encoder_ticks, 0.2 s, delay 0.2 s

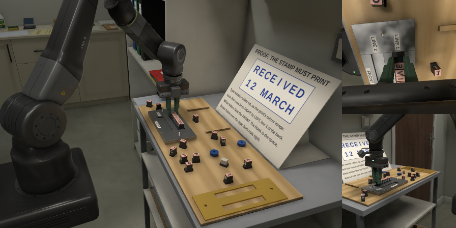R joints -29 43 90 0 47 -56, 520 180 46, 0 0 -100, 99 -10 0, 17. Torso joints 485. Base. Camera 108 -727 554, 36 81 -46, 91 -41 0
1720,2541,3067,2051,2581,1416,17,485,0,0,2048

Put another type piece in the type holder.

1720,2543,3065,2050,2585,1416,30,485,0,0,2048
